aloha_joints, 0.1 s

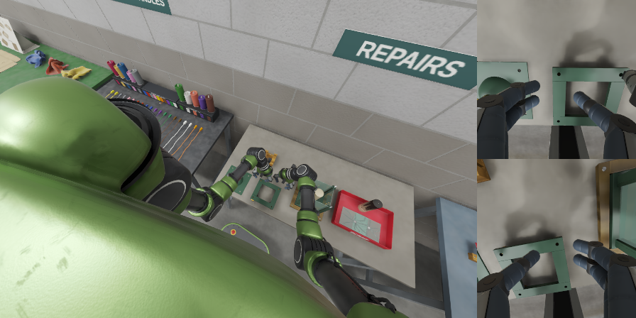R joints -19 13 68 38 -71 100, 512 -5 99, 0 -3 -100, 0 -100 3, 46, tips 0 -32 146, 12 31 146, -12 31 147. L joints -6 3 81 38 -82 91, 476 119 100, 0 3 -100, 0 -100 -3, 46, tips 0 32 145, 12 -31 146, -12 -31 146. Torso joints 831. Base. Camera 92 39 1018, 40 26 -88, 54 -84 0
[-0.101, 0.055, 1.411, 0.672, -1.427, 1.583, 0.37, 0.000, 0.032, 0.145, 0.012, -0.031, 0.146, -0.012, -0.031, 0.146, -0.338, 0.228, 1.189, 0.665, -1.239, 1.746, 0.36, 0.000, -0.032, 0.146, 0.012, 0.031, 0.146, -0.012, 0.031, 0.147, 0.831, 0.000, 0.000, 0.000]

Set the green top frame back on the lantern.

[-0.111, 0.039, 1.439, 0.668, -1.426, 1.595, 0.37, 0.000, 0.033, 0.145, 0.012, -0.030, 0.146, -0.012, -0.031, 0.146, -0.336, 0.207, 1.225, 0.665, -1.247, 1.749, 0.37, 0.000, -0.032, 0.145, 0.012, 0.031, 0.146, -0.012, 0.031, 0.147, 0.831, -0.022, -0.019, 0.036]
